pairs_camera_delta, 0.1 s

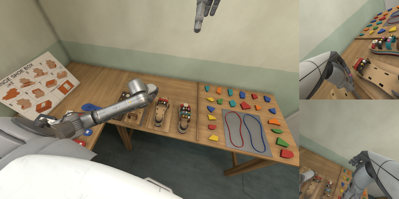R 139 -227 356, 0 62 78, 41 -72 56, 104, tips 9 -10 133, 25 112 135, 7 113 135, -11 113 131. L 20 -5 837, 4 58 82, -61 66 -44, 0, tips 18 -39 122, 19 -63 124, 7 -48 71, -11 -45 64. Base. Head 24 52. Camera 763, 0 -62 -79

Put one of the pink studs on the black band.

R: position x=+0 y=+0 z=+0 rotation rx=-0.1 ry=-0.1 rz=+0.0 | L: position x=+35 y=+3 z=+6 rotation rx=+0.2 ry=+0.1 rz=-0.1 grip=+1 thumb thumb_x=+0 thumb_y=-3 thumb_z=-1 index index_x=+0 index_y=+3 index_z=-1 middle middle_x=+0 middle_y=+0 middle_z=+0 ring ring_x=+0 ring_y=-1 ring_z=-1
